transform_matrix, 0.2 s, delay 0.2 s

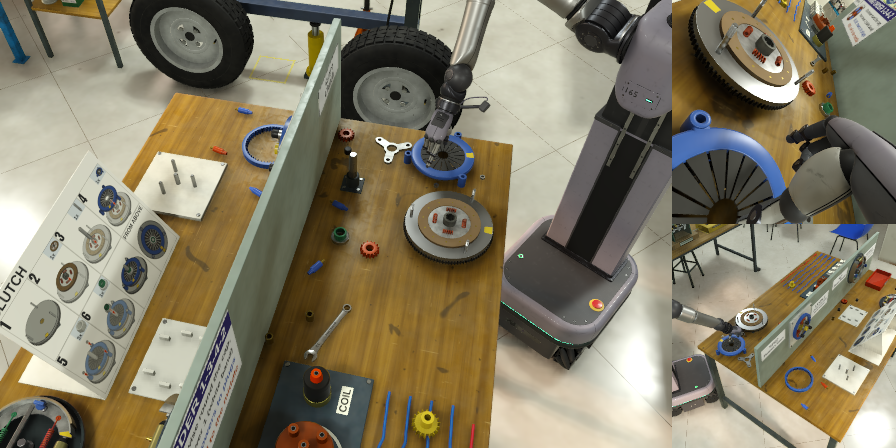R 420 -343 73, 0 0 -100, 98 19 0, 60, tips 13 -10 103, 13 89 104, 5 37 62, -8 34 55. Base. Camera 1463 282 1244, -46 -43 -78, -69 73 0
matrix: -0.186 0.983 0.001 0.420 0.983 0.186 0.003 -0.343 0.002 0.002 -1.000 0.073; gripper: 0.060; thumb: 0.013 -0.010 0.103; index: 0.013 0.089 0.104; middle: 0.005 0.037 0.062; ring: -0.008 0.034 0.055
base: 0.000 0.000 0.000

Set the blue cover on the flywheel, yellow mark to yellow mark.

matrix: -0.186 0.983 0.001 0.426 0.983 0.186 0.003 -0.342 0.003 0.002 -1.000 0.051; index: 0.012 0.089 0.104; middle: 0.005 0.036 0.062; ring: -0.008 0.034 0.054
